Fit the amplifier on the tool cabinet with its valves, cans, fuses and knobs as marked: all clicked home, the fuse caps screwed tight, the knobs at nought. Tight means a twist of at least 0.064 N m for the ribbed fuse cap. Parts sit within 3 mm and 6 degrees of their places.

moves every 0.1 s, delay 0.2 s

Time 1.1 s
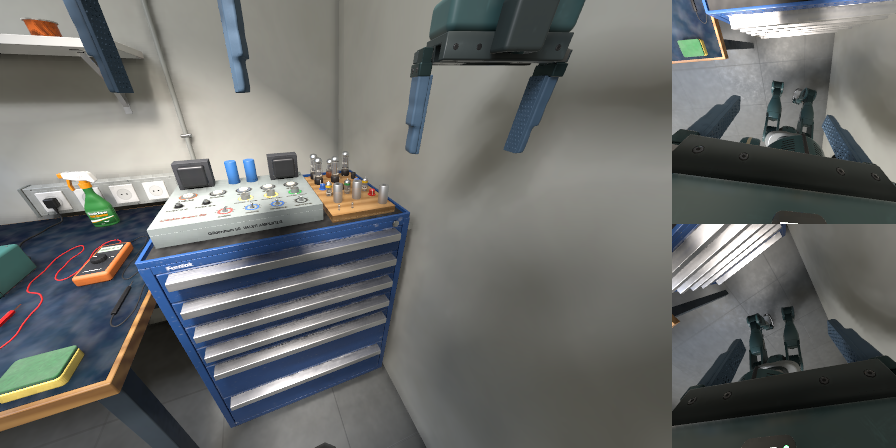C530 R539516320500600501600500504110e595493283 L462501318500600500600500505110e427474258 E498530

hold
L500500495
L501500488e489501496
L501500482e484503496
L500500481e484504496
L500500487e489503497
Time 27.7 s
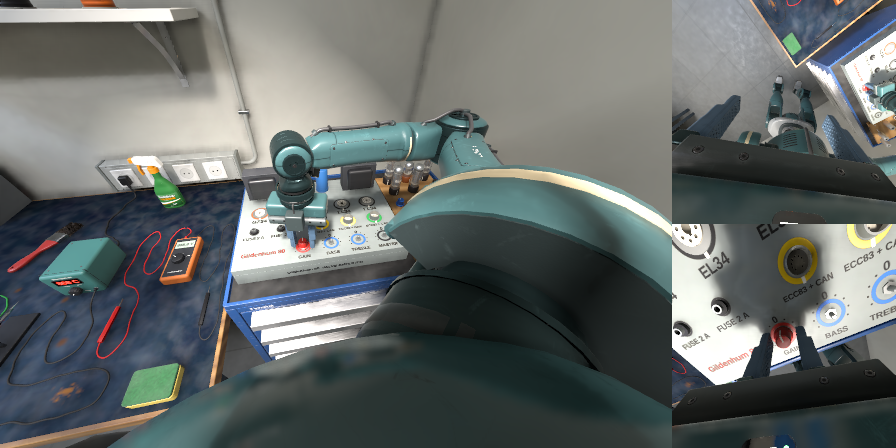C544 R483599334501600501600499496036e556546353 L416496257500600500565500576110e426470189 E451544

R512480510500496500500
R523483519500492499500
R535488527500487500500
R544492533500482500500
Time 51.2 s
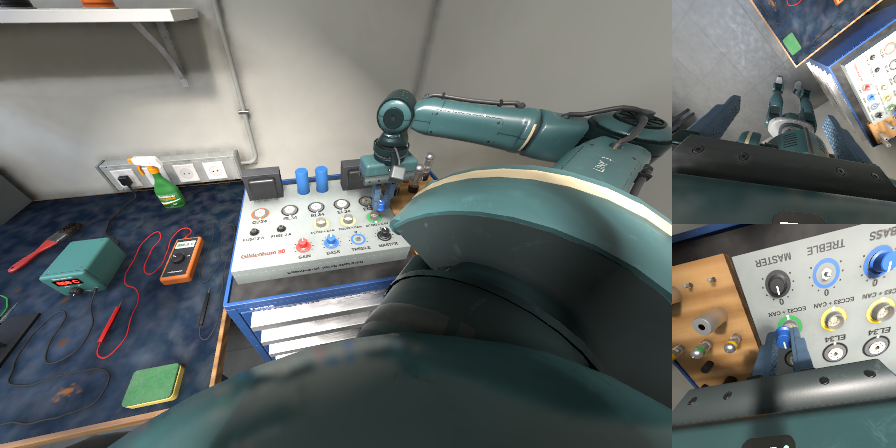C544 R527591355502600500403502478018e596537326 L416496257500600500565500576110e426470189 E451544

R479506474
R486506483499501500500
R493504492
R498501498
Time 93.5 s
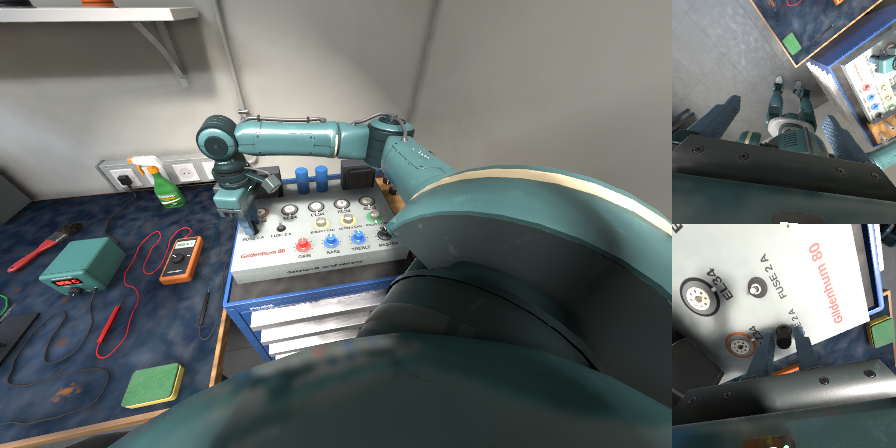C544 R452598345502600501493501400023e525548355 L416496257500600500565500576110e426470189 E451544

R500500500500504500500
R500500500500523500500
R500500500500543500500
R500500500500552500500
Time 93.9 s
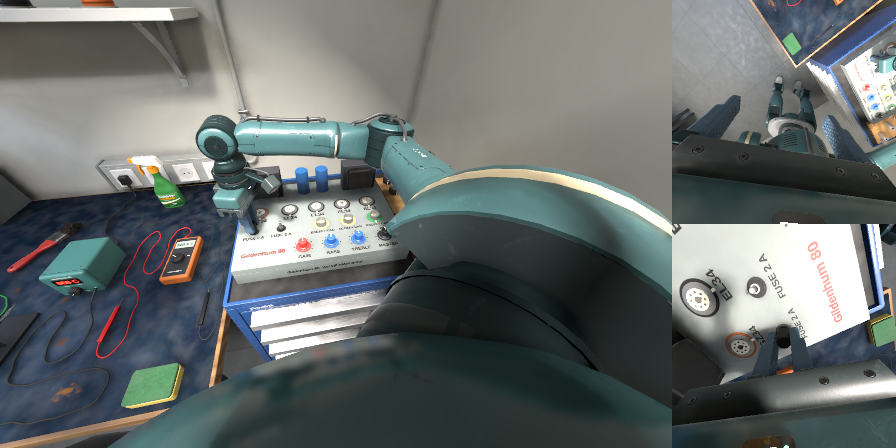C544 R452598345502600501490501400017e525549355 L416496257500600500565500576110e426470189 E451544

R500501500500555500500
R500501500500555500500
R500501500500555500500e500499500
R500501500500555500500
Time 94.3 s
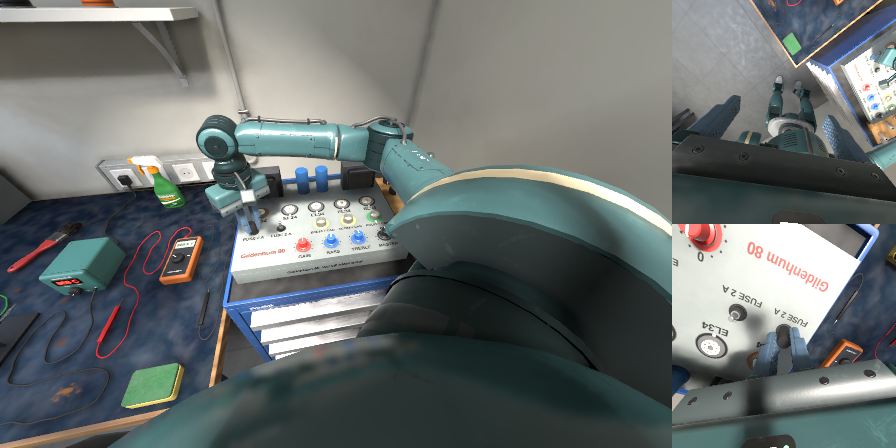C544 R452598345501600501427501432017e525550355 L416496257500600500565500576110e426470189 E451544

R500501500500555500500
R500501500500555500500
R500501500500555500500
R500501500500555500500
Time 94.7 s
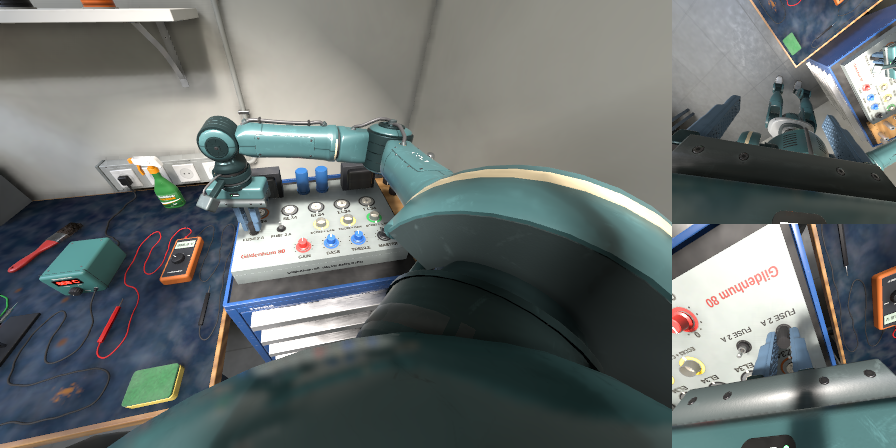C544 R452598345501600501400501497017e525551355 L416496257500600500565500576110e426470189 E451544

R500501500500555500500
R500501500500554500500
R500501500500555500500e500500500
R500501500500555500500
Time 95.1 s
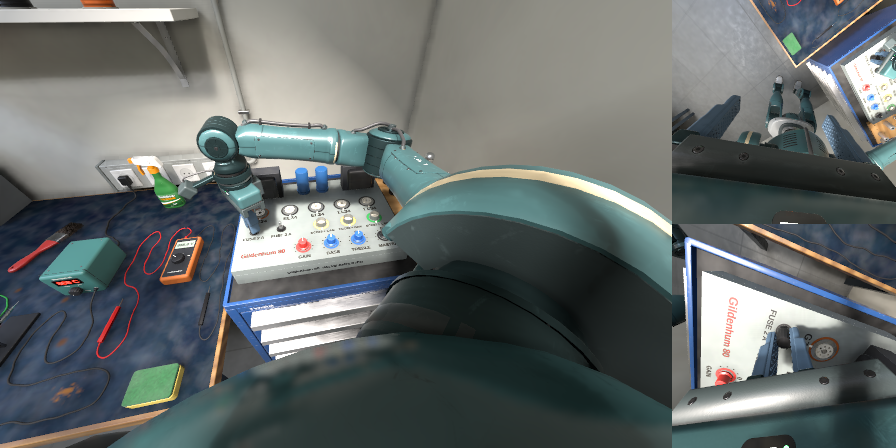C544 R452598345501600501438500579017e525553354 L416496257500600500565500576110e426470189 E451544

R500501500500555500500
R500501500500555500500
R500501500500555500500
R500501500500555500500
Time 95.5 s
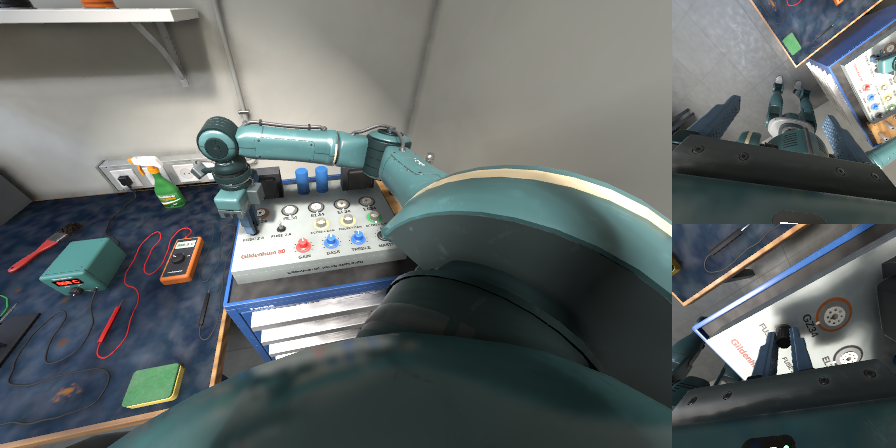C544 R452598345501600501516499599017e525554354 L416496257500600500565500576110e426470189 E451544

R500501500500554500500
R500501500500555500500e501501500
R500501500500556500500
R500501500500555500500
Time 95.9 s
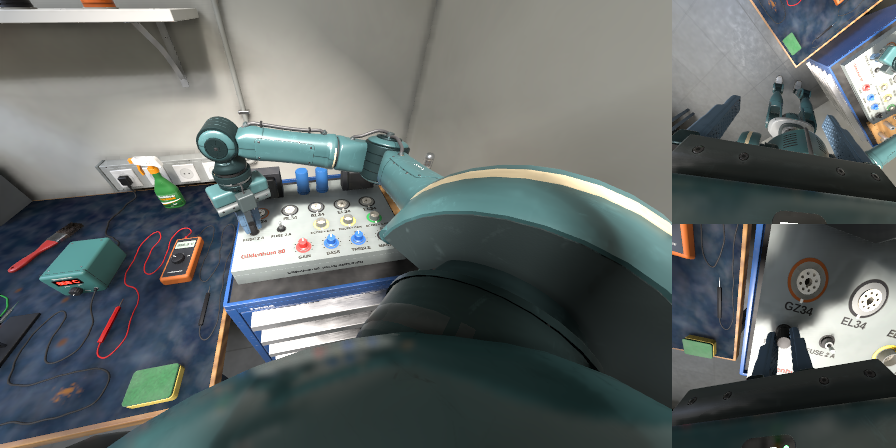C544 R452598345501600501583498555017e525556353 L416496257500600500565500576110e426470189 E451544

R500501500500554500500
R501501500500555500500
R501501500500555500500
R501501500500555500500
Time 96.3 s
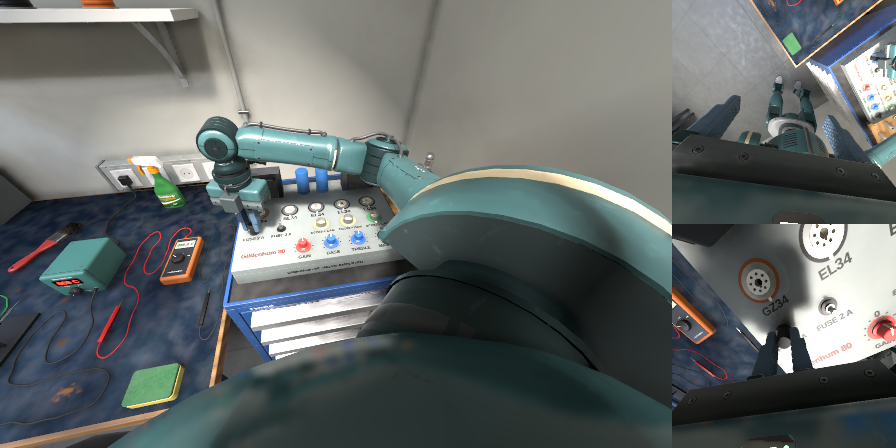C544 R452598345501600501599499486017e524558353 L416496257500600500565500576110e426470189 E451544

R501501500500551500500
R501501500500532500500e500500500
R501501500500511500500
hold
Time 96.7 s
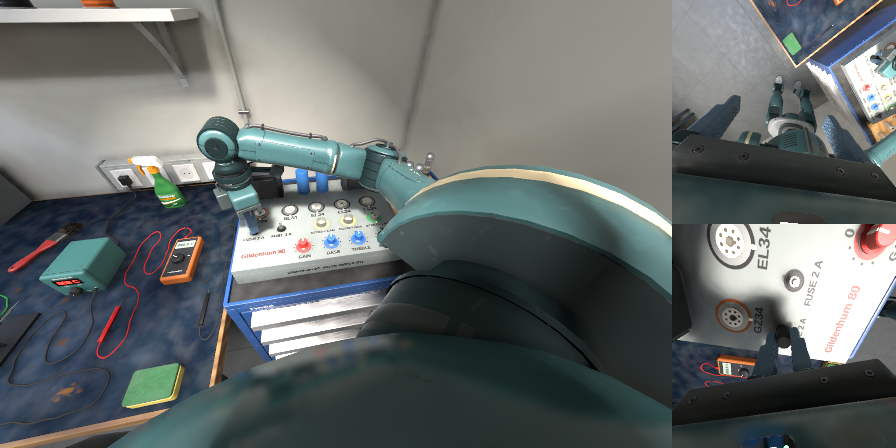C544 R452598345501600501557500418017e524560352 L416496257500600500565500576110e426470189 E451544

hold
R501501500500499500510
R501500500
hold
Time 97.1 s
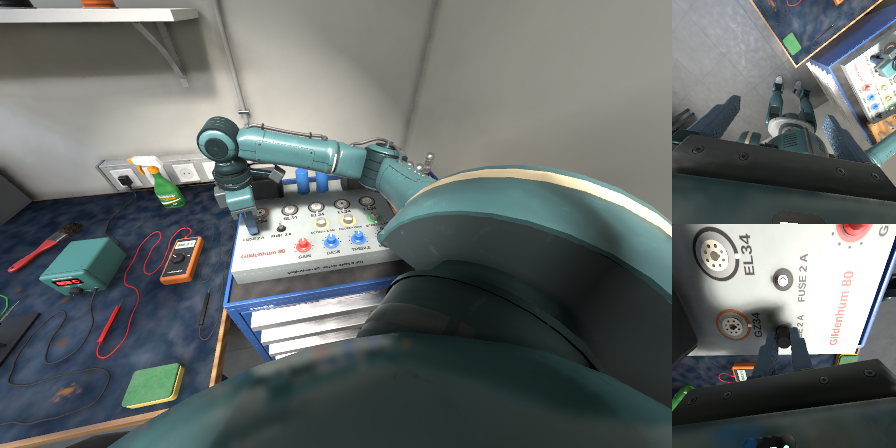C544 R452598345501600501540500408017e524560353 L416496257500600500565500576110e426470189 E451544

R499499500500500500500
hold
hold
R500500500500488500500
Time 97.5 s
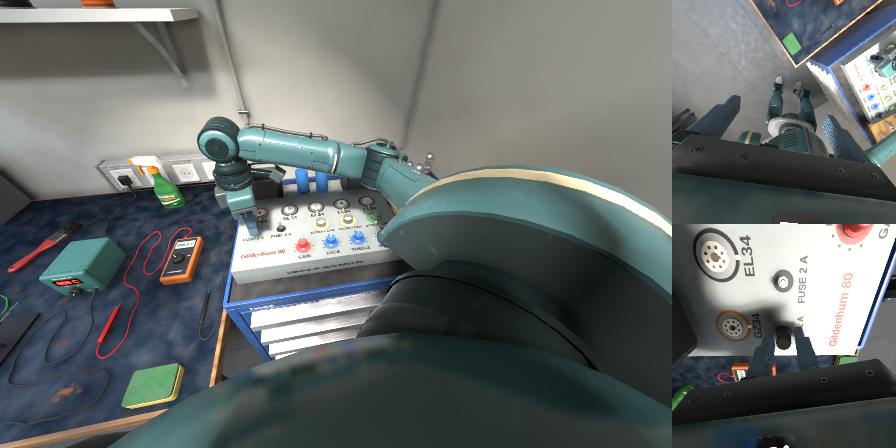C544 R452598345501600501540500409027e524560353 L416496257500600500565500576110e426470189 E451544

R500500500500468500500
R500500500500454500500
R500500500500450500500
R500500500500450500500
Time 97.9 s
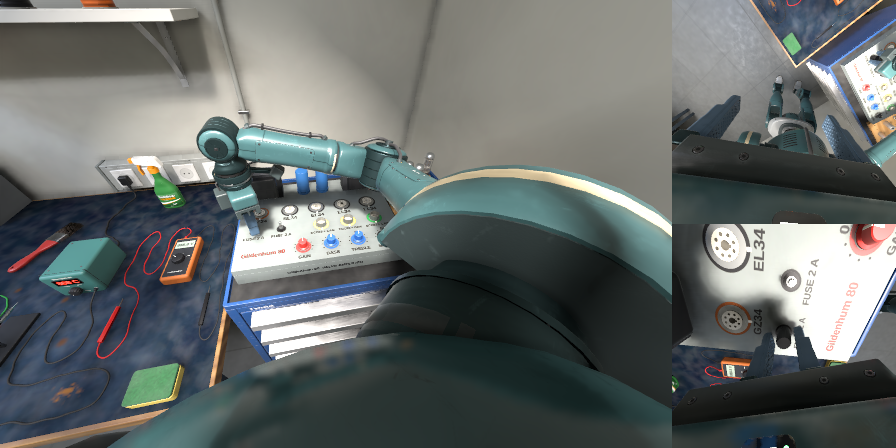C544 R452598345501600501560500420027e524559353 L416496257500600500565500576110e426470189 E451544

R500500500500450500500
R500500500500450500500e501493502
R500500500500449500500
R501500500500449500500
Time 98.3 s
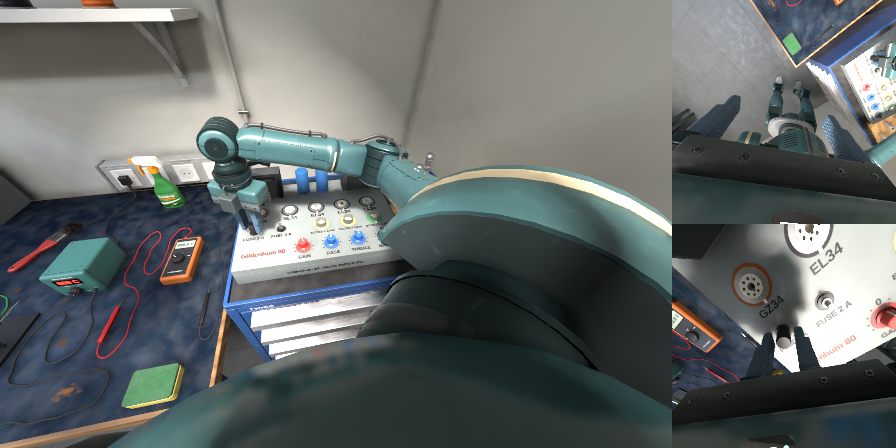C544 R452598345501600501598499482027e524558353 L416496257500600500565500576110e426470189 E451544

R500500500500449500500
R500500500500450500500
R500500500500450500500e500494501
R500500500500449500500
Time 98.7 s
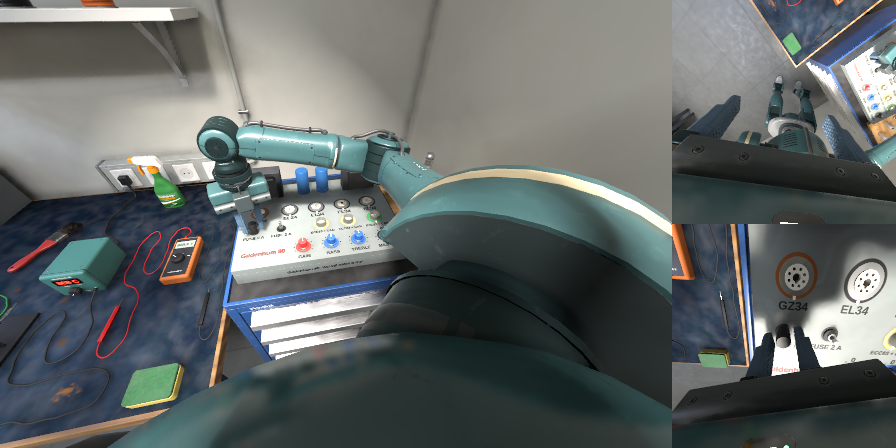C544 R452598345501600501583498556027e525556354 L416496257500600500565500576110e426470189 E451544

R500500500500449500500
R500500500500450500500
R500500500500449500500
R500500500500460500486
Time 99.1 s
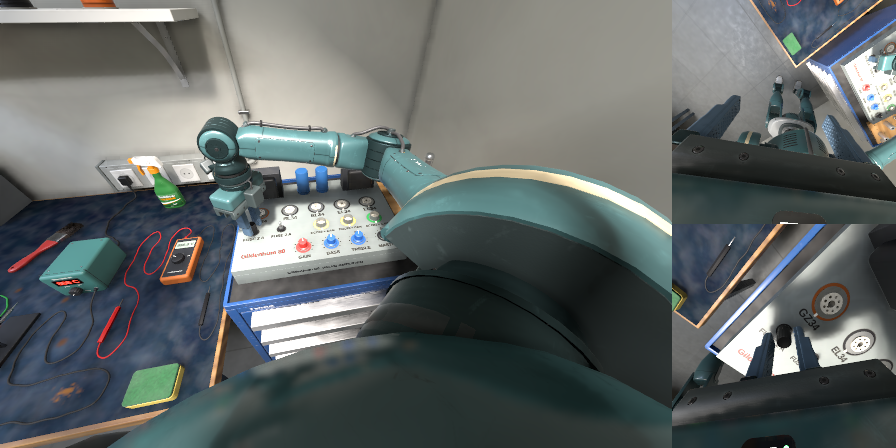C544 R452598345501600501531499595027e525554354 L416496257500600500565500576110e426470189 E451544

R500500500500481500500
hold
R500500500
hold
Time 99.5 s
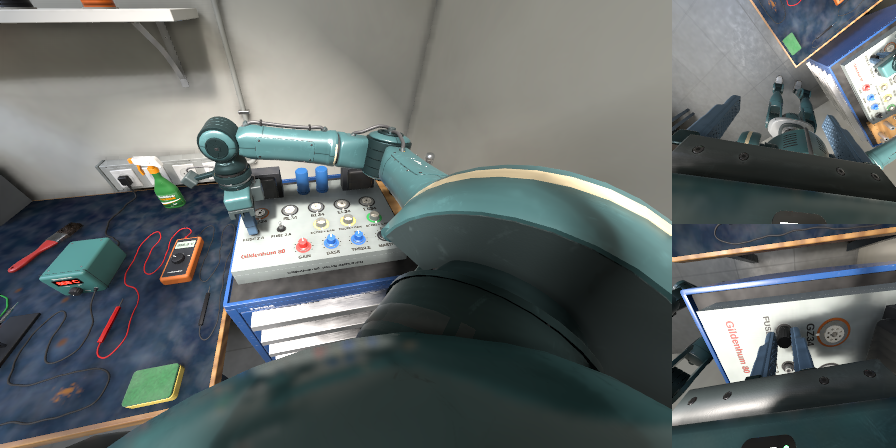C544 R452598345501600501468500595017e525554354 L416496257500600500565500576110e426470189 E451544

R500500500500500500496
R500500500500511500500
R500501500500532500500e500500500
R500501500500546500500
R500502500500550500500
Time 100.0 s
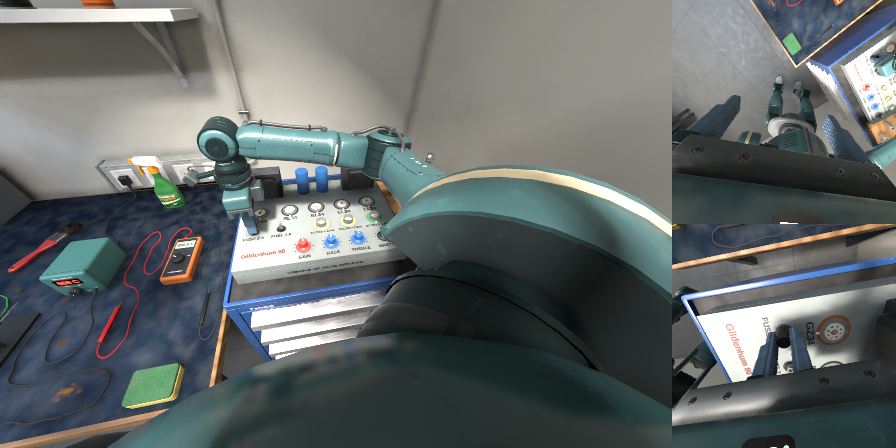C544 R452598345501600501474500596017e525554354 L416496257500600500565500576110e426470189 E451544

R500502500500550500500
R500503500500550500500
R500503500500551500500e500501500
R500504500500551500500
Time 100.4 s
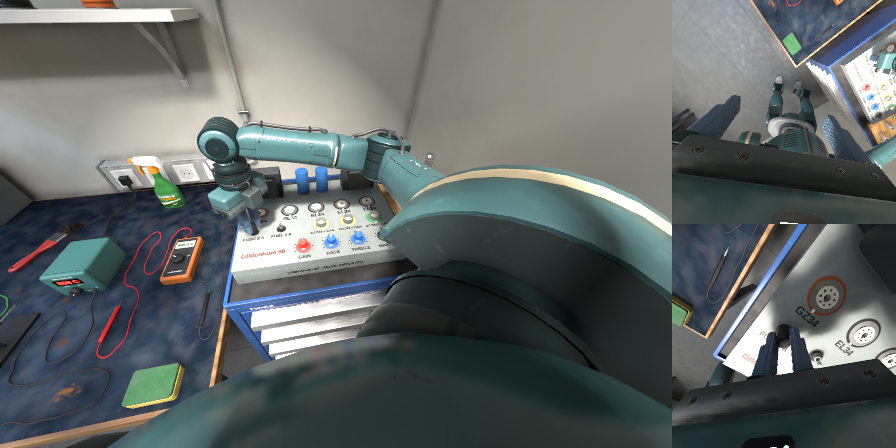C544 R452598345501600501544499590017e525555354 L416496257500600500565500576110e426470189 E451544

R500504500500550500500
R500504500499550499500
R500504500499551500500
R500503500500551500500
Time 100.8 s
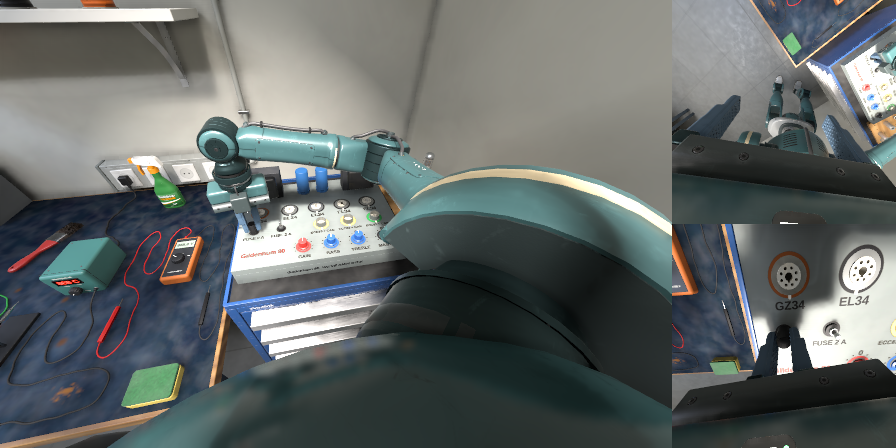C544 R452598345501600502594499535017e525556354 L416496257500600500565500576110e426470189 E451544

R500503500500551500504
R500503500500552500500
R501503501500552500500e501503499
R501503500500551500500
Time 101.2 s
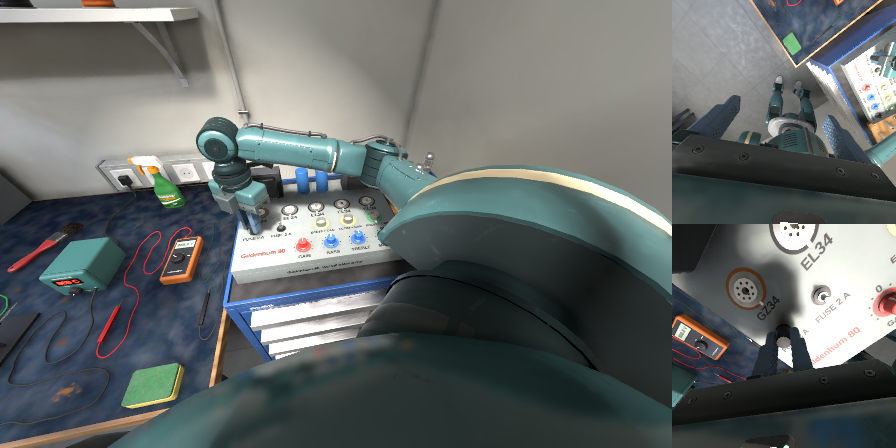C544 R452598345501600501592499461017e524558353 L416496257500600500565500576110e426470189 E451544

R501503500500540500500
R500502500500520500500
hold
hold
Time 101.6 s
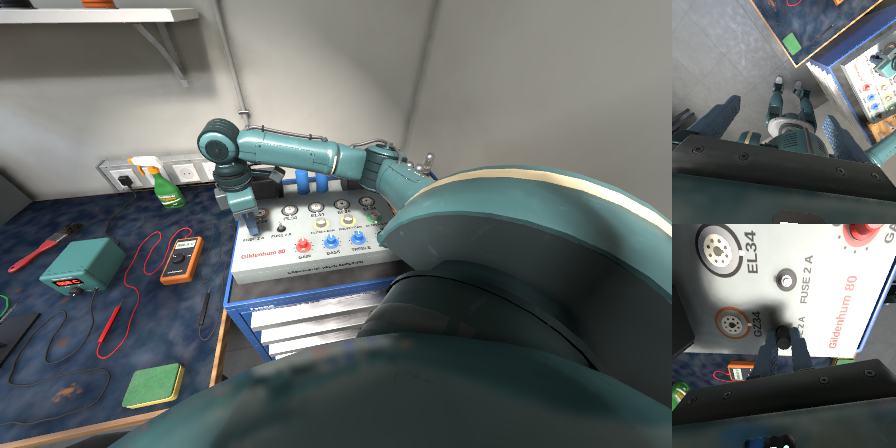C544 R452599345501600501542501409018e524560352 L416496257500600500565500576110e426470189 E451544

hold
Re502490503
Re504478506
Re504474506
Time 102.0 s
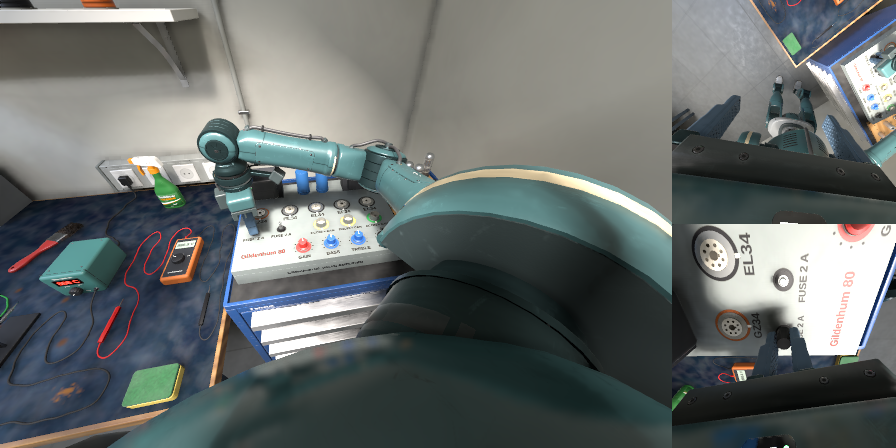C544 R452599345501600501540501408017e524561352 L416496257500600500565500576110e426470189 E451544

Re503473505
R500501500e503473504
Re500475502
R499501500e500475501 Le500499500
